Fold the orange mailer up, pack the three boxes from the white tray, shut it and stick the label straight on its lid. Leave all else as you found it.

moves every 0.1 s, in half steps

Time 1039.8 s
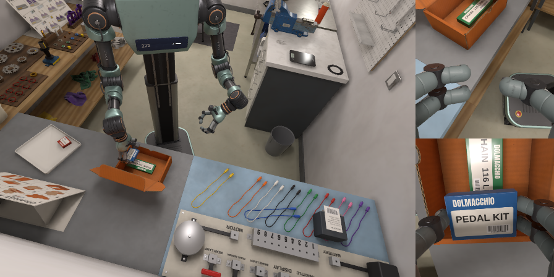C555 R428737380510599498472501404065t500456645i512538647m488538646e399689457 L513709410429566477472503596026t500522629i512479631m488479631e539687500

hold
hold
hold
R498500499
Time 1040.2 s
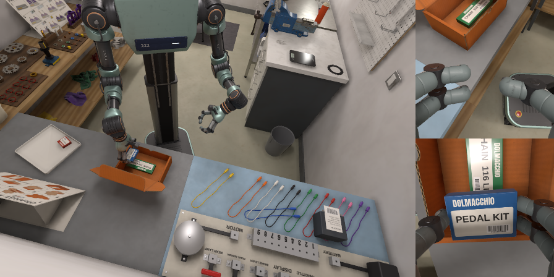C555 R427737380510599497472500404065t500456645i512538647m488538646e398689457 L513709410429567477472503596026t500522629i512479631m488479631e539687500

R497500501
R496500502
hold
hold
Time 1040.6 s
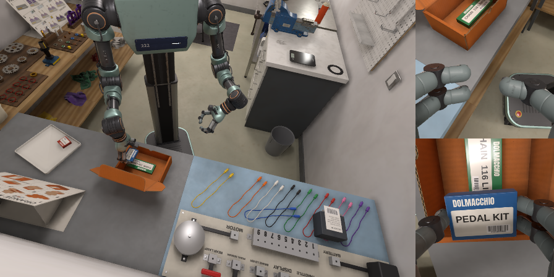C555 R427737380510599497472500404065t500456645i512538647m488538646e398689457 L513709410429567477472503596026t500522629i512479631m488479631e539687500

R502524501
R504550501
R506566502
R504560501
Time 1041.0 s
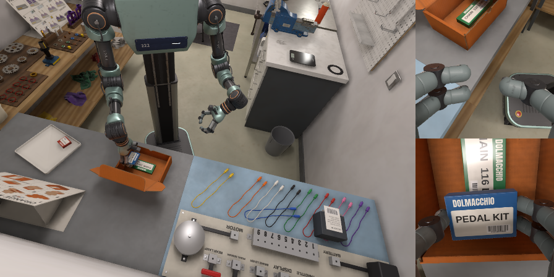C555 R428746380510599498472501404065t500456645i512538647m488538646e399689457 L513709410429567477472503596026t500522629i512479631m488479631e539687500

R502550501
R501534503
R501520503
R499512502t500512499i500489499m500490499
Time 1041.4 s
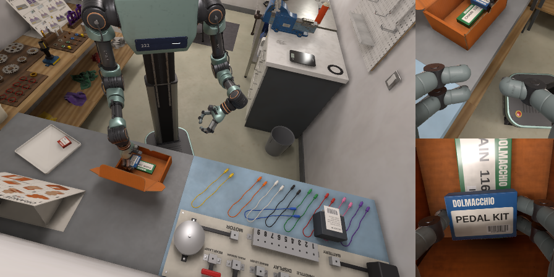C555 R428754380510599498472501404065t500456645i512538647m488538646e400689457 L513709410429567477472503596026t500522629i512479631m488479631e539687500

R499504502t500504500i500496500m500497500
Rt500499500i500501500m500501500
Rt500498500i500502500m500502500
Rt500497500i500504500m500504500
Rt500496500i500504500m500504500
Rt500495500i500508500m500507500
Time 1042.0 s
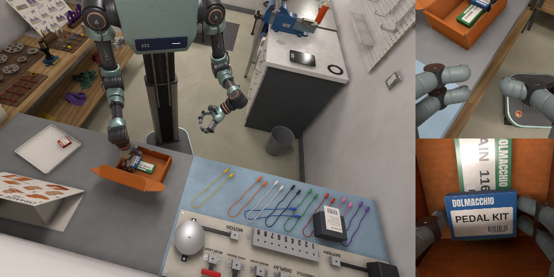C555 R428755380510599497472500404071t500453646i512541647m488541646e400689457 L513709410429567477472503596026t500522629i512479631m488479631e539687500

Rt500498500i500506500
Rt500501500
R499498502499500502500t500501500
Rt500501500
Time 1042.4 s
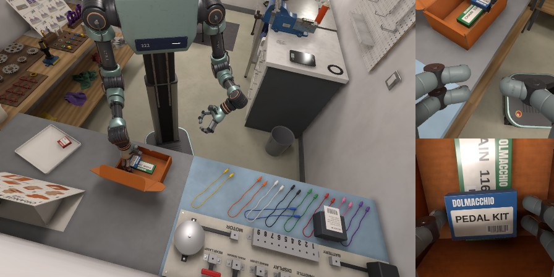C555 R428755380510599497472500404079t500451646i512547647m488547646e400689457 L513709410429567477472503596026t500522629i512479631m488479631e539687500

hold
hold
R499468502
R496434502
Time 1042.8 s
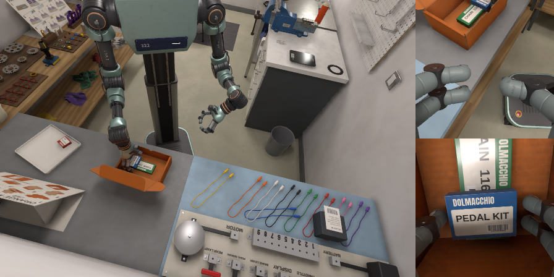C555 R428753380510599497472500404079t500451646i512547647m488547646e400689458 L513709410429567477472503596026t500522629i512479631m488479631e539687500

R488416504
R472418510t500504500i500497500m500496500
R436440519501490498500
R399466527501480498500t500503500
